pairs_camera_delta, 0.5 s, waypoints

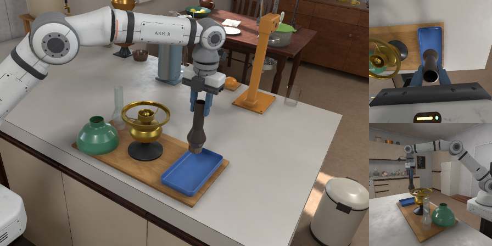R 45 -40 977, -8 85 53, 86 33 -39, 33. Base. Camera 734, 8 -84 -53

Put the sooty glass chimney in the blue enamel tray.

position x=-5 y=+49 z=+31 rotation rx=+0.0 ry=+0.1 rz=-0.1 grip=-8
